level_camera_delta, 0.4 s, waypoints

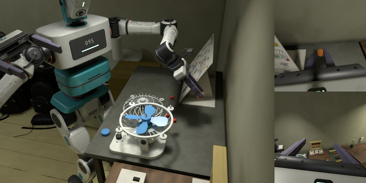R -296 271 609, 85 15 -50, -52 14 -84, 128. L 251 596 885, 61 78 -12, -18 0 -98, 30. Base. Camera 773, -3 54 84, 100 6 0

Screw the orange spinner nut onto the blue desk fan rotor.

R500500500 L395459439500555501470 B500500500
